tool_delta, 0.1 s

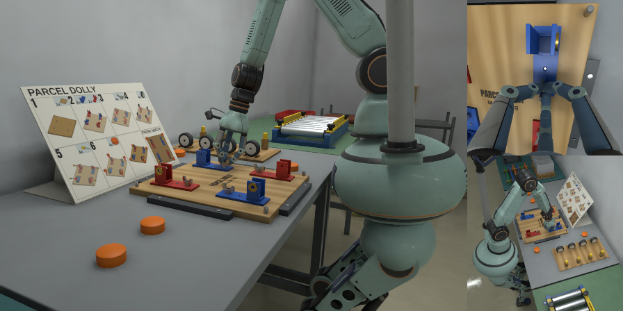R -20 265 1026, -24 97 -8, 77 24 59, 4, tips 0 -10 145, 6 3 144, -11 8 147. Base. Camera 1114, 1 24 97, 100 -2 0

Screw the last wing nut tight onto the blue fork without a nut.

R500501501498507528496t500505498i494498496m510493494 B500500500
